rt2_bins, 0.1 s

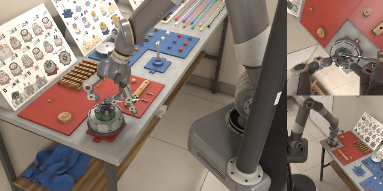R 464 292 128, 14 38 -92, -35 -84 -40, 14, tips 0 -20 158, 30 123 158, 0 18 160, -30 119 162. Base. Camera -368 688 862, 65 -45 -61, -56 -83 1

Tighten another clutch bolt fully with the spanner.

0 128 128 128 129 127 122 230 128 128 128 128 128 128 128 128 128 128 128 128 128 128 128
